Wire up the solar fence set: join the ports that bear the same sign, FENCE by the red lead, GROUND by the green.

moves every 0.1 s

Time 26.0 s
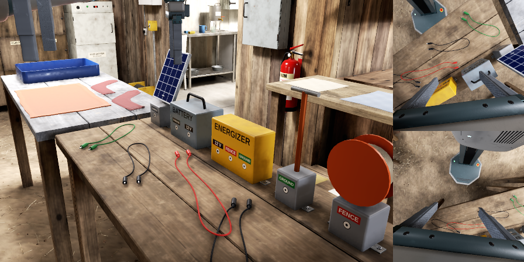C520 R427524422500600500485500599128e448443341 L484545537500600500485500599128e407487573

R499499499 L499499499
B502497500
B507490500
B513479500
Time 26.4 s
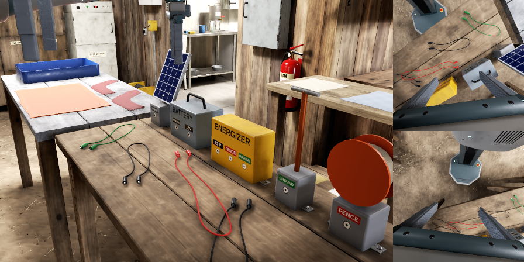C520 R428523421500600499485501599128e449443340 L485545535500600499485501599128e409487572

R502501495 B519468500
B525459500
B530453500
B533448499
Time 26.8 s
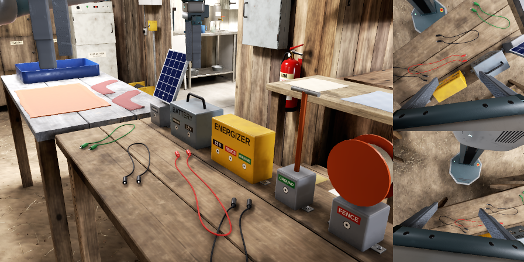C520 R441524406500600500485500599128e462444324 L498545520500600500485500599128e422487557

B534445499
B534444500
L497498500 B534446500
B532450500
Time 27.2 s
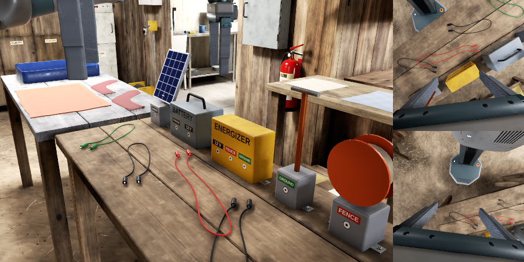C520 R461524382500600500485500599128e479443304 L518545496500600500485500599128e439487536

B528455500
B523462500
B518471499
R496498502 B511482499
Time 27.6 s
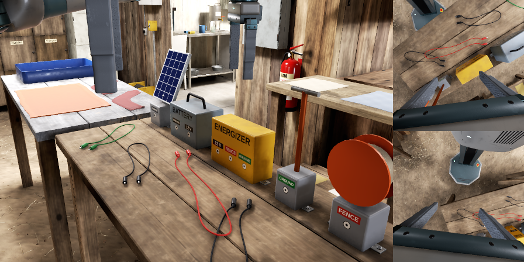C520 R472524369499600500485500599128e492443289 L529545483500600500485500599128e452487521

B505492500
hold
hold
hold
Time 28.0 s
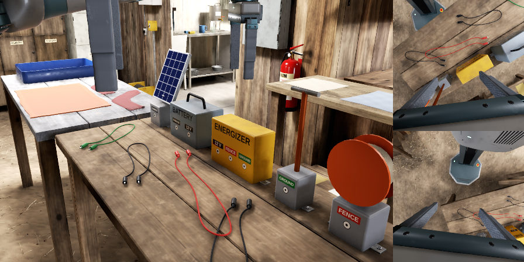C520 R472524369500600500485500599128e494443287 L529545483500600500485500599128e453487519

hold
hold
hold
hold
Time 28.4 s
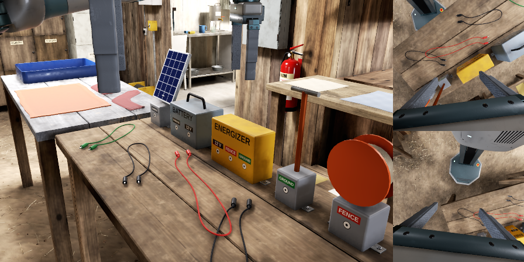C520 R473524368500600500486500599128e494444287 L530545482500600500485500599128e454487519

hold
hold
L499499498
L499500495499500500500
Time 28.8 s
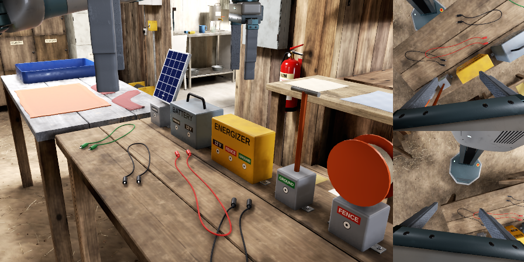C520 R473524368500600500485500599128e494443287 L530545482500600500485500599128e454487519

L499502492498500500500
L499504489496499500500
L498506485494499500500
L498507481492499500500
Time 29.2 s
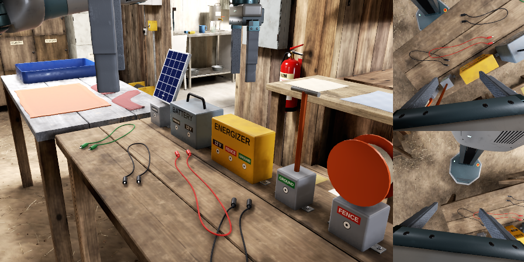C520 R473524368500600500485500599128e494443287 L530547478500600494485505599128e454489519

L497508477490499500500
L498509473488498500500
L497510470487497500500
L496509466485497500500
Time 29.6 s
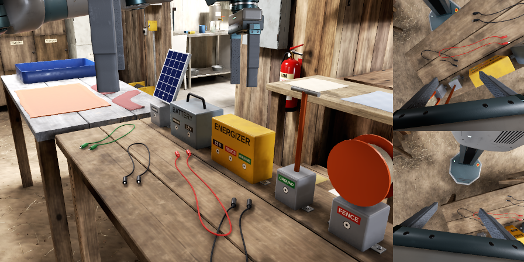C520 R473524368500600500485500599128e494443287 L530550471500598483483517597128e453493520

L495508463483496501500
L495506461481496501500
L495505459480494502500e498526503
L494502457479493502500
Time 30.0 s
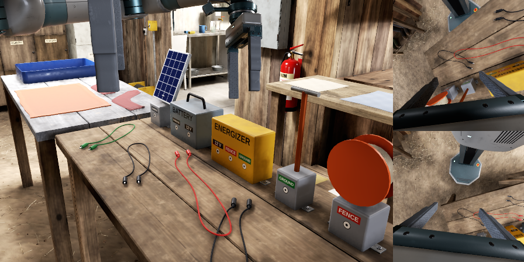C520 R473524368500600500485500599128e494443287 L528553456500591459476540589128e452499521

L494499456477492503500
L494495456476491504500
L494491457474490505500
L494486459473489505500e490531504
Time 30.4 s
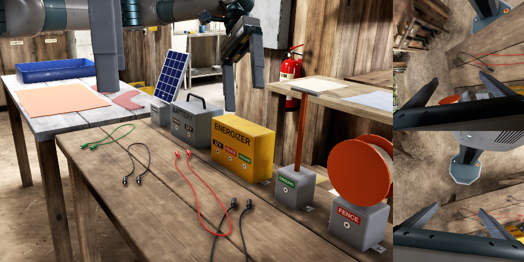C520 R473524368500600500485500599128e494443287 L527552443502579438467559574128e450508523

L495483462472488507500e489531504
L497478466472487508500e487531504
L499475470471486509500e487531503
L502471476471484511500e485531503
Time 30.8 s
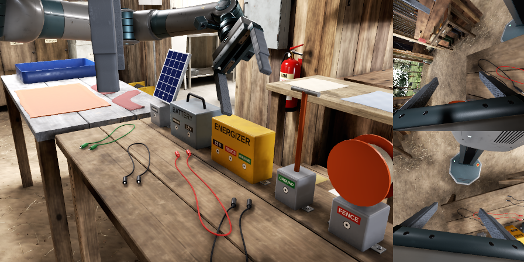C520 R473524368500600500485500599128e494443287 L526544430508551414449576540128e445518525

L504469483470483513500e482530504
L506467490469482514500e480530504
L508467497469482515500e478529504
L510468505469481516500e477529503
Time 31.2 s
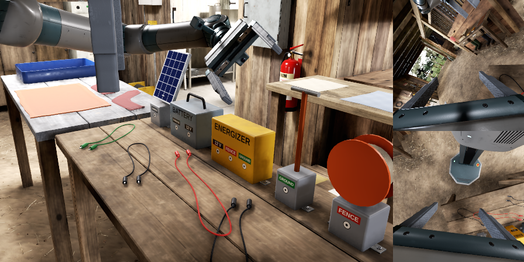C520 R473524368500600500485500599128e494444287 L528533427522520405432573500128e438528527

L513469514469481518500e475528503
L515473522469480519500e473527503
L517476529469480521500e473525502
L517481536469480522500
